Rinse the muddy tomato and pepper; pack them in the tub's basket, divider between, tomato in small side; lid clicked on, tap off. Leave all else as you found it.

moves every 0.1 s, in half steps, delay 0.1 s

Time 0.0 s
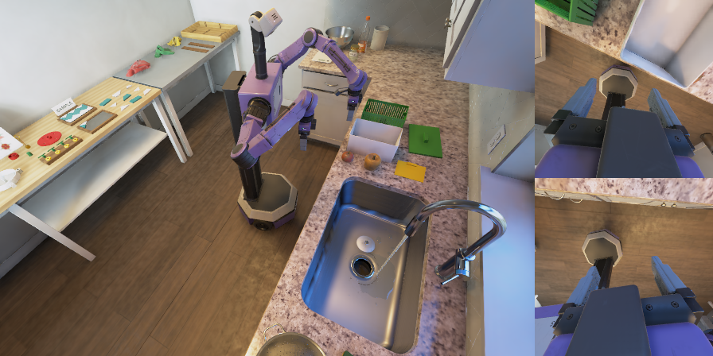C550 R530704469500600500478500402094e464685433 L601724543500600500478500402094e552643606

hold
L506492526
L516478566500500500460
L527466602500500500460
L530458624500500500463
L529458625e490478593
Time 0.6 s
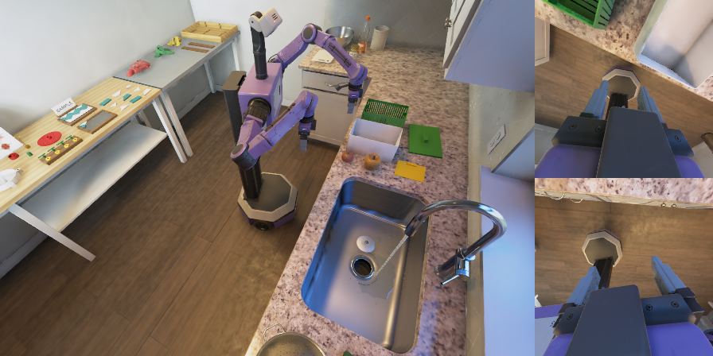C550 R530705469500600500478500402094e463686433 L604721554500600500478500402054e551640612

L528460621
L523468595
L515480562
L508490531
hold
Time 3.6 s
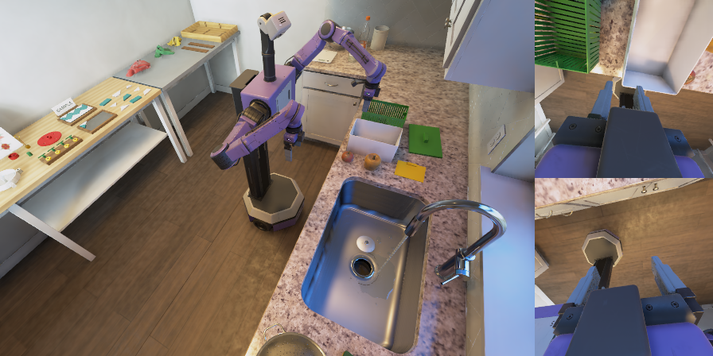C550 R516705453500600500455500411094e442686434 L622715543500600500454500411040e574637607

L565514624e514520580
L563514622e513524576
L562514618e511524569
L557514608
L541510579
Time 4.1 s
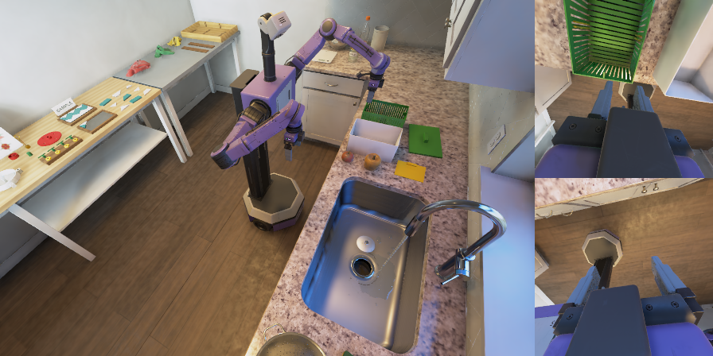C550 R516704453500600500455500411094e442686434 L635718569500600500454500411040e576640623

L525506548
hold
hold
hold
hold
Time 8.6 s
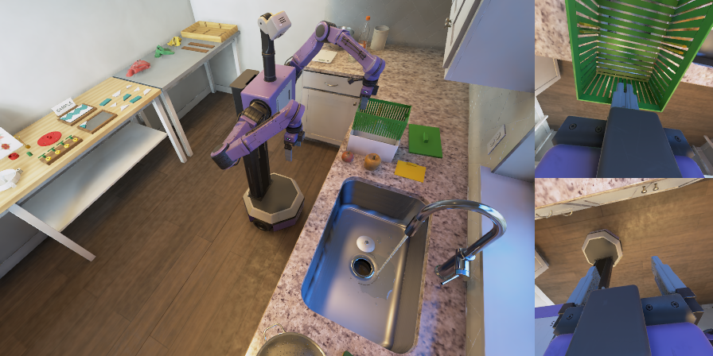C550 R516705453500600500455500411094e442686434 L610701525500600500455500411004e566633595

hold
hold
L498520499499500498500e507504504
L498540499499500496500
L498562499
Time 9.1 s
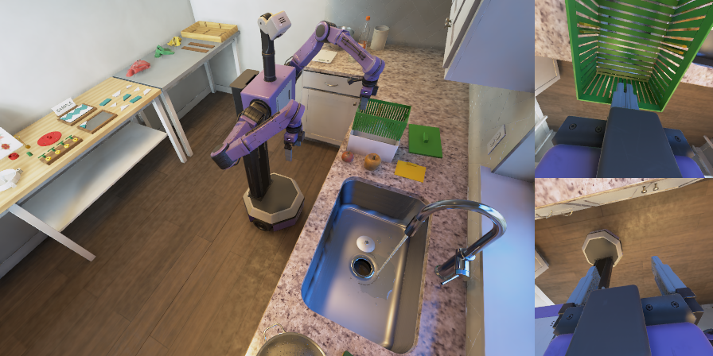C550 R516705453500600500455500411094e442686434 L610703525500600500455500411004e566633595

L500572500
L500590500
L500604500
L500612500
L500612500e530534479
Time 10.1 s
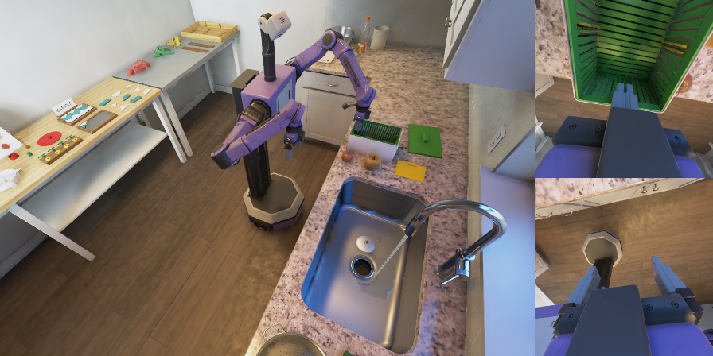C550 R516705453500600500455500411094e442686434 L610737525501600500455500411004e574641590

hold
hold
hold
hold
L500460500
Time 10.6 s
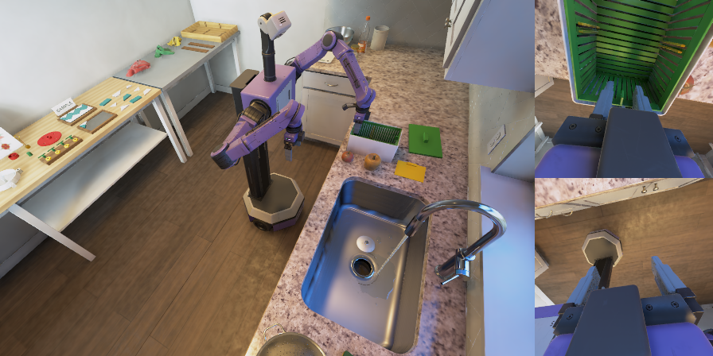C550 R516705453500600500455500411094e442686434 L610738524501600500455500411037e574642589

L499418498500502500500
L493382486500514500500
L484374473502528501500
L475384454506548500500
L467400436508562500540
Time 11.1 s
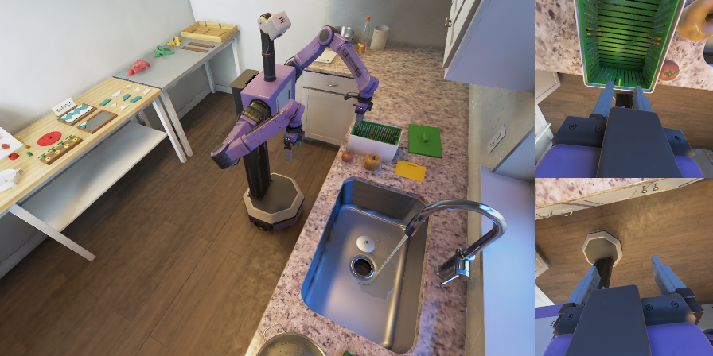C550 R516704453500600500455500411094e442686434 L609720522501600500447501415037e571637591

L462430424506572500540e497518456
L459462419504576501537e505528450
L457508419501578502500e512540445
L457548419499576504500e516550440
L462590426499568504500e521560443
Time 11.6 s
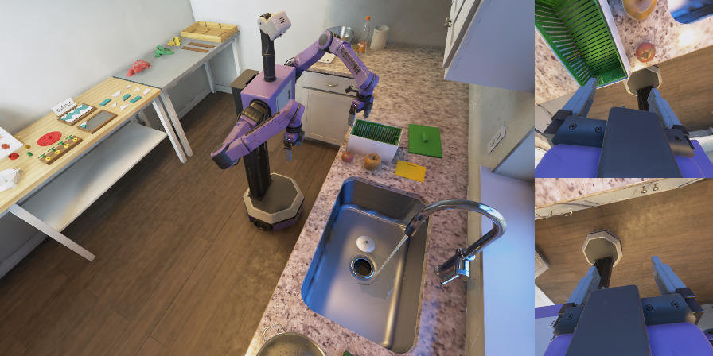C550 R516704453500600500455500411094e442686434 L601709506502600503412503453094e570640583

L468616434497560503500
L473630443495550503500
L479626455493542502500
L487594472496526501500
L493556486
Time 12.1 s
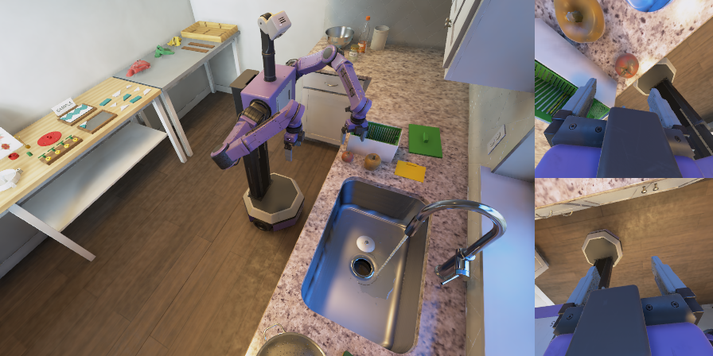C550 R516705453500600500455500411094e442686434 L595733494500600501400500491094e574654572

L497522495498504499500
hold
hold
hold
hold
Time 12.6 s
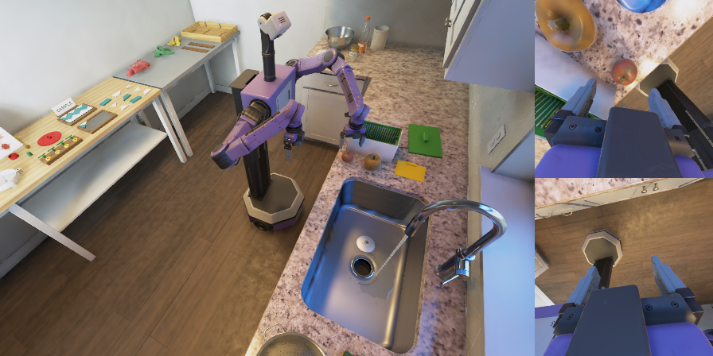C550 R516704453500600500455500411094e442686434 L594737492500600500400500495094e575657570

L500536500500500500494
L498570499
L498592499e514546485
L500588500e514544487
L500578500
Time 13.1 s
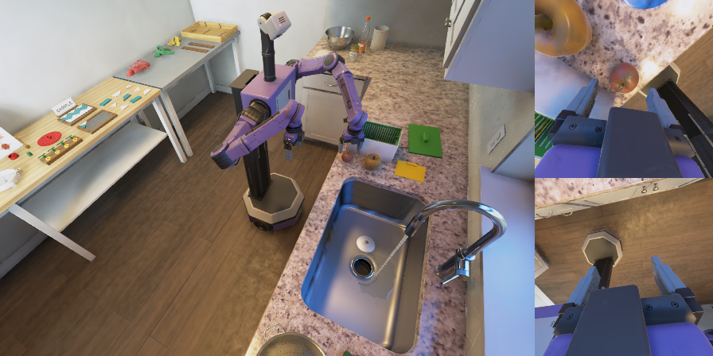C550 R516704453500600500455500411094e442686434 L594748492500600500400500495088e575661568

L499570502
L499550502
L498532499
hold
L500506500
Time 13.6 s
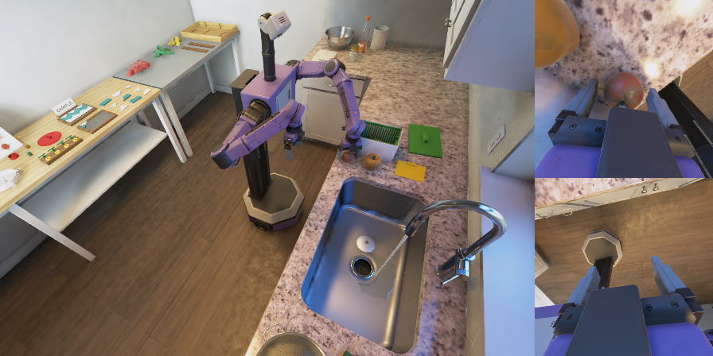C550 R516704453500600500455500411094e442686434 L594760492500600500400500495088e577668566

hold
L501500502500500500495
hold
L500498500500500500495
L500498500500500500495
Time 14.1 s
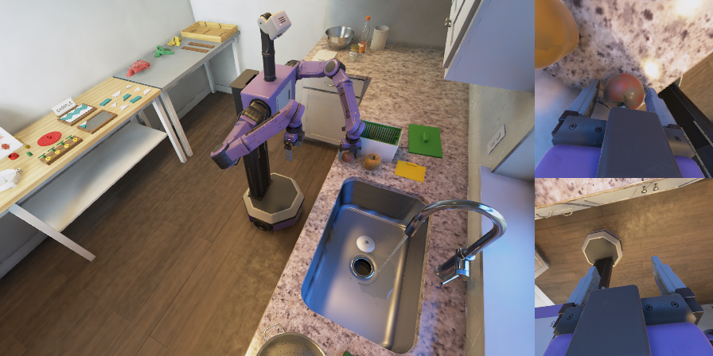C550 R516704453500600500455500411094e442686434 L594760492500600500400500495083e577668566

hold
L500500500500500500495
hold
L500500500500500500495
hold
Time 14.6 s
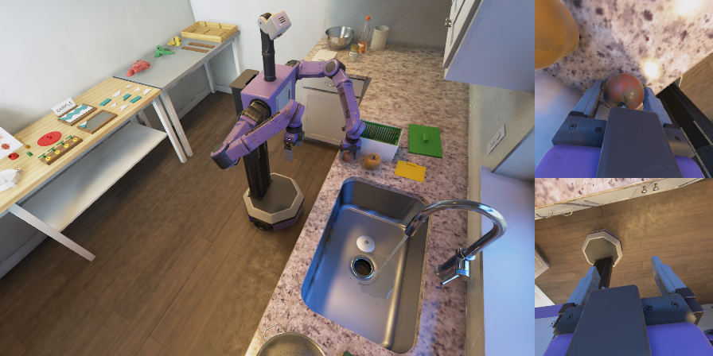C550 R516704453500600500455500411094e442686434 L594760492500600500400500495068e577668566

L499500502500500500495
hold
L499500502500500500495
hold
L500500500500500500495
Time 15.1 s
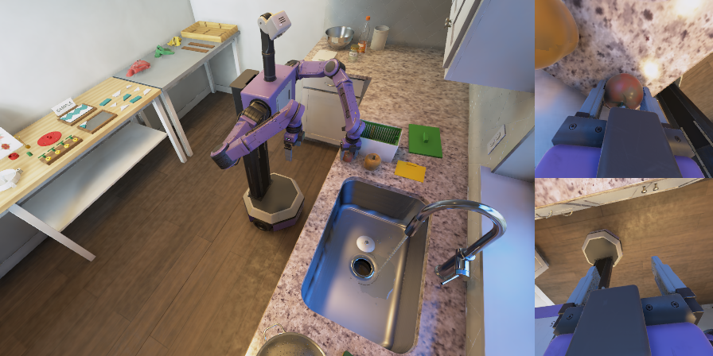C550 R516705453500600500455500411094e442686434 L594760492500600500400500495061e577668566

hold
L500500500500500500495
hold
L500500500500500500495
L500500500500500500504
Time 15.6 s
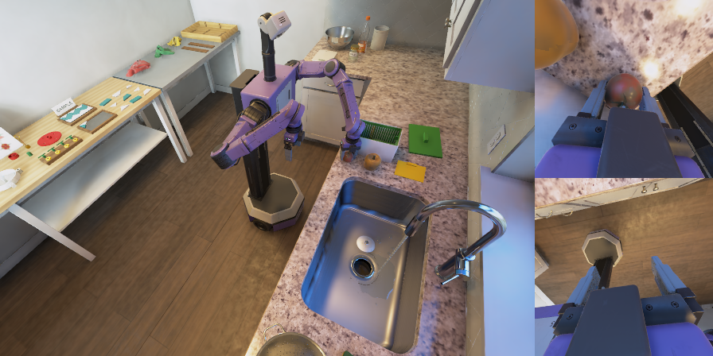C550 R516704453500600500455500411094e442686434 L594760492500600500400500495058e577668566

hold
hold
L500458500
L499416502500500500504
L497376505
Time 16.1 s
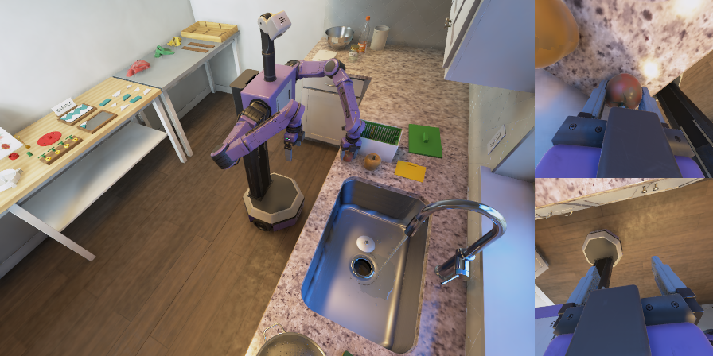C550 R516705453500600500455500411094e442686434 L594757492500600500400500495057e577668566

L490360514e490430539
L486352521
L485348527
L481346534
L477344541
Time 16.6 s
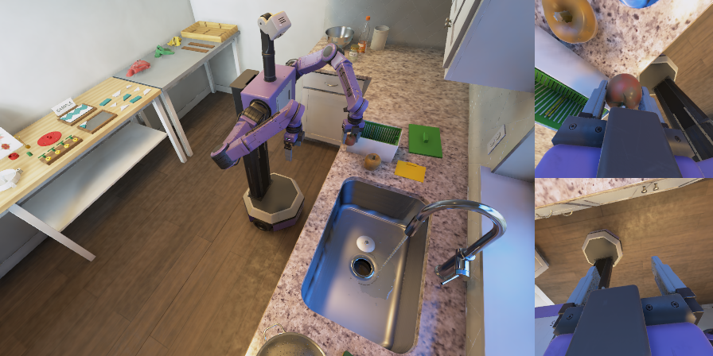C550 R516705453500600500455500411094e442686434 L592728496501600500400501495056e574653574

L470348552e475426566
L462358565e474430576
L453386583
L446418595
L455452579
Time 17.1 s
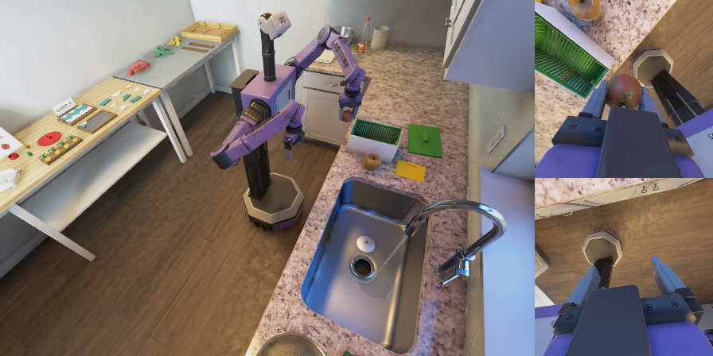C550 R516705453500600500455500411094e442686434 L585700508501600499400501494056e569637588

L472476551
L488490522
hold
hold
hold
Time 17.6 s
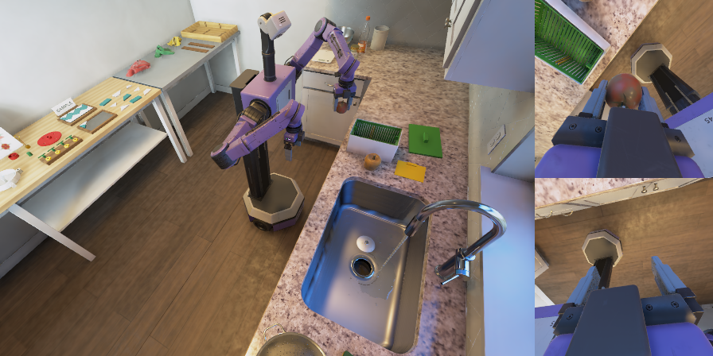C550 R516705453500600500455500411094e442686434 L580695516500600500400500495056e566631599

hold
hold
hold
B500500498
B500500493
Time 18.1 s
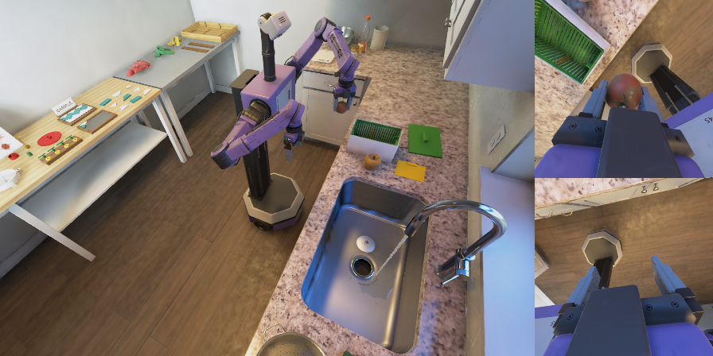C550 R516704453500600500455500411094e442686434 L580695517500600500400500495056e566631599

B500500484
B500500475
B500500466
R496500499 L497500497 B500500458
B500500451
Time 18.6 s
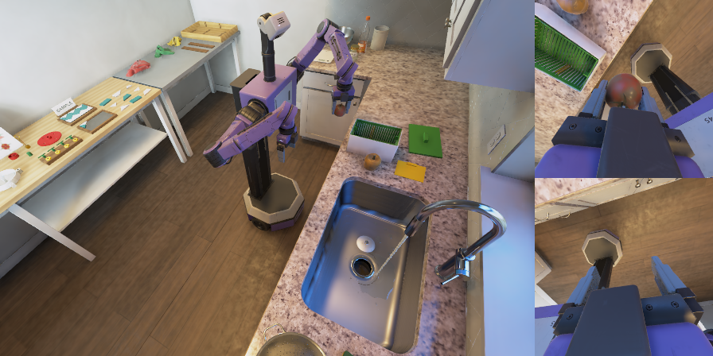C550 R507704451500600500448500415094e434686437 L576695509500600500400500502056e568631593

B500500444
R498500499 L498498499 B500500437
B500500431
L498498499 B501500426
B501500422
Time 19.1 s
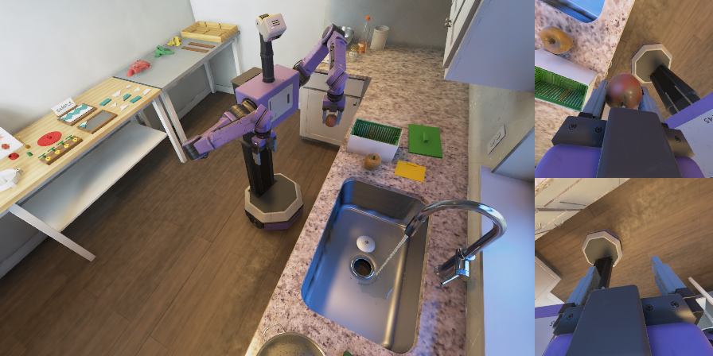C550 R481705448500600500431500428094e408686449 L562696489500600500403500524056e572631574

B500500418
B500500416
R497498503 B500500414
B501500413
B500500412
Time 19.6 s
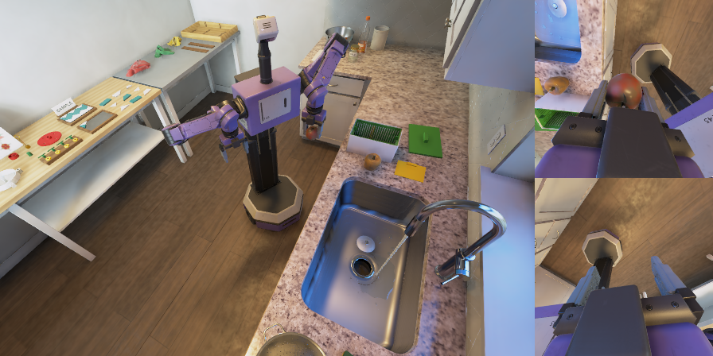C550 R447705453500600500413500451094e378686475 L536696469500600500414500552056e571631548

R500500500 B500500413
B500500414
L499498502 B501500417
B501500420
B500500425
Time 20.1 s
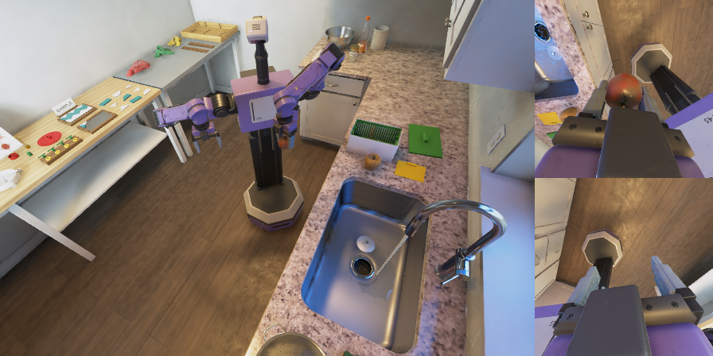C550 R415705469500600500402500480094e356686511 L504695457500600500434500575056e561631521

B500500430
B500500435
L501498502499500502500 B501500441
B500500449
R502500499 B500500457
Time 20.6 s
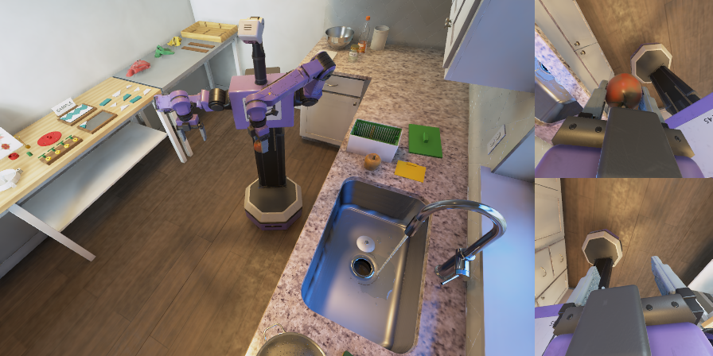C550 R394705487500600500400500504094e347686543 L478695455500600500453500588056e548631503

L504500499 B500500464
B501500472
R502498499 B500500481
B500500490
R503500497 B502500497
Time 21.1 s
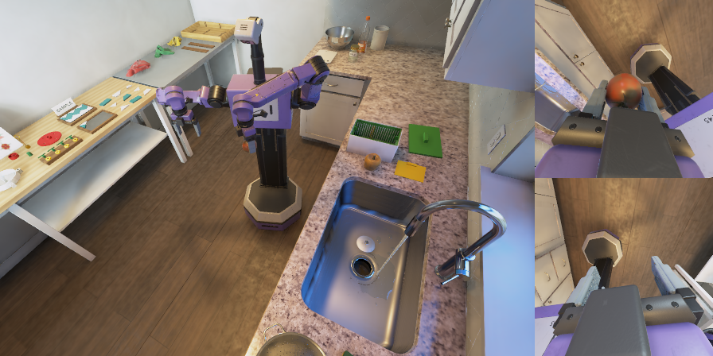C550 R387705496500600500401500514094e345686559 L467696455500600500463500593056e541631495

R502500499 L504498501 B508500500
B517500500
B526500500
B535500499
B543500499
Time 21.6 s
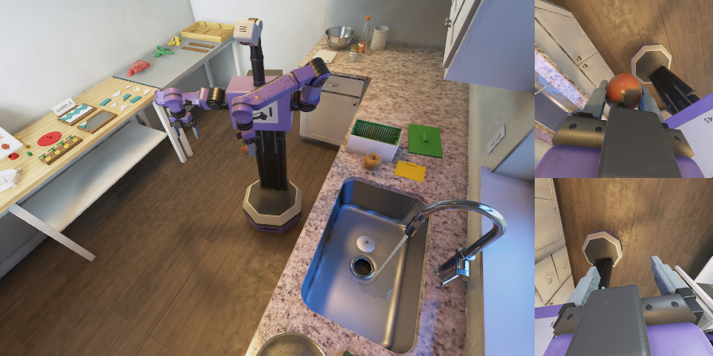C550 R386704489500600499401500514094e344686553 L467695448499600500463500593056e540631489

B551500499
R501500498 B557500499
B563500499
B567500500
B571500500
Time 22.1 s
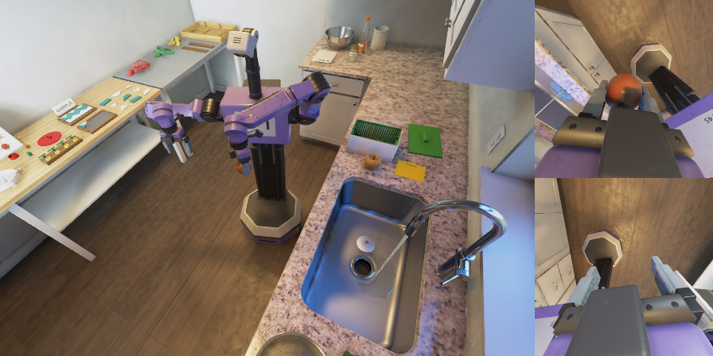C550 R382704461500600500401500514094e341686527 L462695420500600500463500593056e536631463

B573500501
B574500501
B574500501
B573500500
B570500501
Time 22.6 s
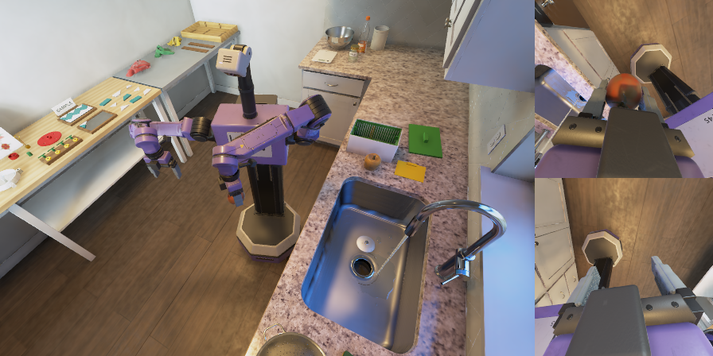C550 R377705423500600500401500514094e335686490 L457695382500600500463500593056e531631426

B566500501
B561500501
B555500500
B549500500
L501498504 B541500500
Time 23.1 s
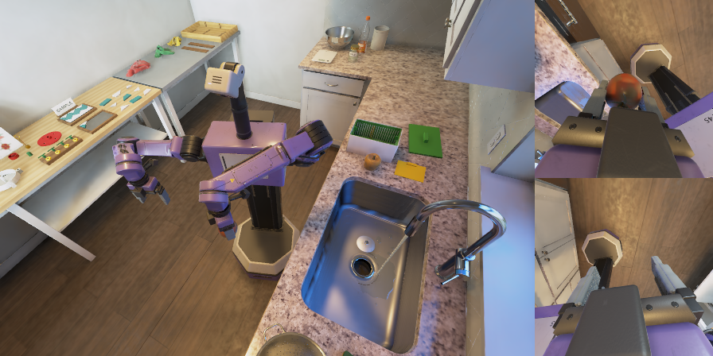C550 R372705391500600500401500514094e331686457 L453696350500600500463500593056e527631393

B533500500
B524500500
B515500500
B506500502
B501500507
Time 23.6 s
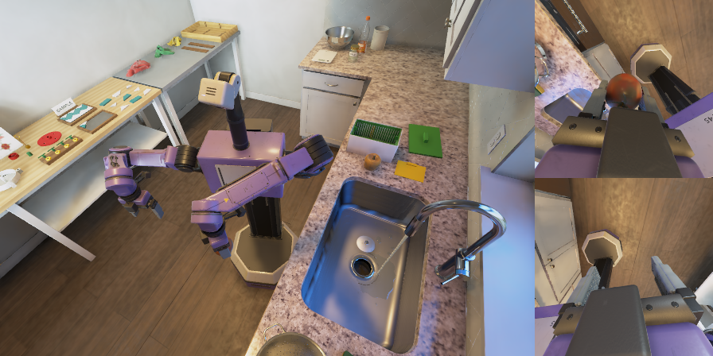C550 R370705377500600500401500514094e329686442 L451696336500600500463499593056e524631378

B499500516
B499500527
R503500497 L503500497 B500500538
R503500495 B500500547
B500500555
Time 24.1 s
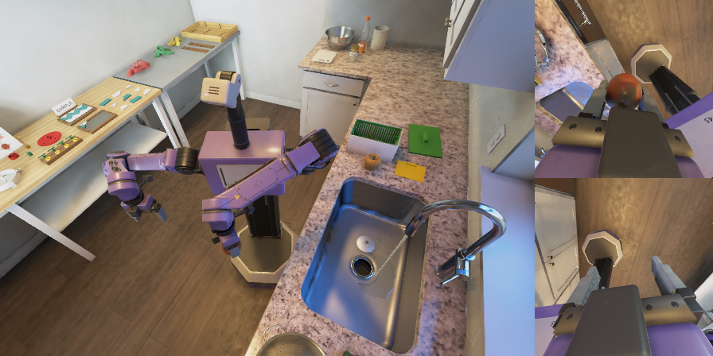C550 R378705369500600500400500504094e330685427 L462696336500600500453500589056e531631384

L504498501 B500500563
B500500570
B500500575
R502500499 B500500579
L502500501 B500500583
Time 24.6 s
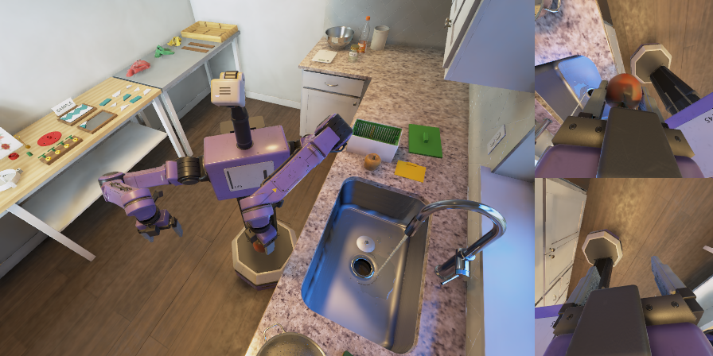C550 R397705351500600500402500482094e336685402 L487695339500600500435500576056e542631398

L502500501500498500500 B500500585
B500500585
R501498502 B500500584
B500500582
B500500579
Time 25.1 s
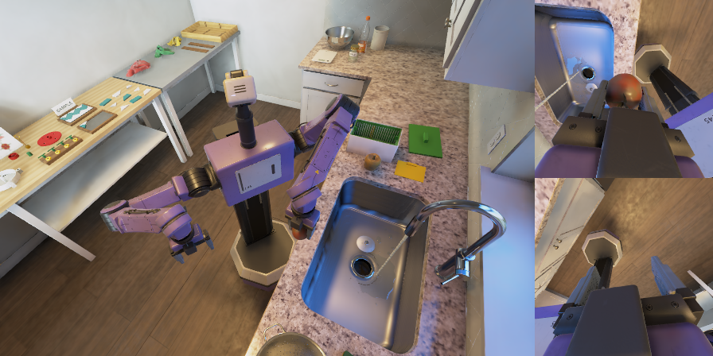C550 R429705336500600500412500453094e355685365 L518696350500600500415500553056e553631423

B500500574
B500500568
R498500501 L498498501 B500500560
B500500552
B500500543
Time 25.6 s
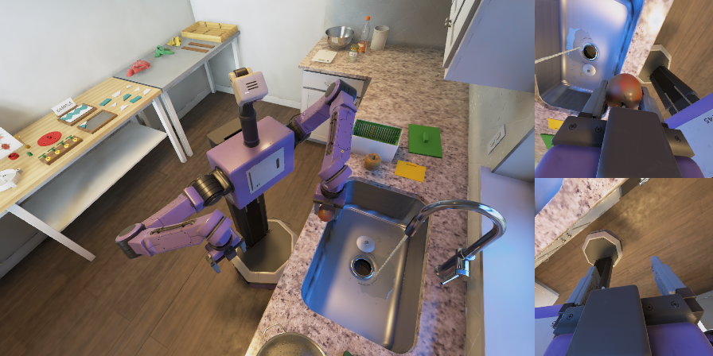C550 R457704330500600500426500433094e379685340 L540696366500600500405500530056e556631447

B500500534
L498500499 B500500523
R498500499 L499500498 B500500513
R496500499 L497500497500502500500
hold
